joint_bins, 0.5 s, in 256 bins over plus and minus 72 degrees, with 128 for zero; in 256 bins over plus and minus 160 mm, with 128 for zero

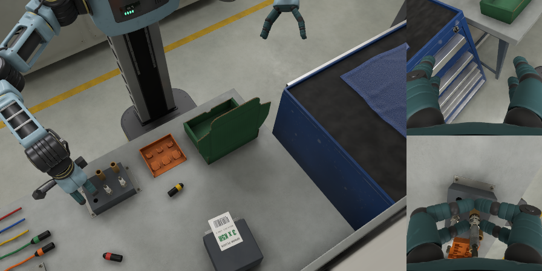R joints 77 60 -73 75 -98 94 -1, 531 -415 86, 0 -1 -100, -97 -26 0, 0, tips 19 -6 109, 19 7 108, -19 15 109, -19 -14 109. L joints -17 30 50 126 -95 92 -147, 391 380 140, 63 -49 -60, -73 -65 -22, 112, tips 19 66 131, 19 -66 131, -19 -66 131, -19 66 131. Torso joints 691. Base. Camera 1015 -265 935, -46 23 -86, 51 86 -5

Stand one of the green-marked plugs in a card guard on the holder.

128 128 128 127 129 128 127 1 128 128 128 128 128 128 128 128 128 128 128 128 128 128 128 128 128 128 128 255 128 128 128 128 128 128 128 128 128 128 128 128 128 128 128 128
